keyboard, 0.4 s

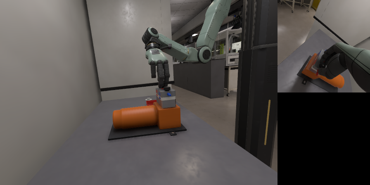R 98 77 567, 0 100 1, 4 1 -100, 21, tips 20 36 148, 31 76 150, 8 76 150, -14 51 67. Camera 260, -2 19 98, 100 10 0

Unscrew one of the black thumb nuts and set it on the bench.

> r1 s1 e35 z2 thumb 0 -2 0 index 0 2 0 middle 0 1 1
